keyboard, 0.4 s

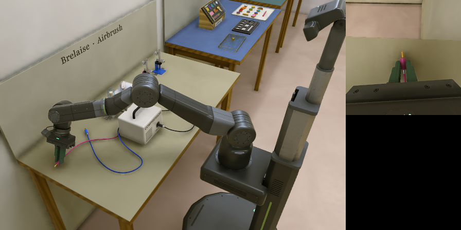R -482 966 877, -17 90 -40, -93 0 38, 12. Base. Camera 998, 0 63 78, 100 -1 0

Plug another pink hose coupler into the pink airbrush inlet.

> d22 r44 w49 i2 e16 j1 x12
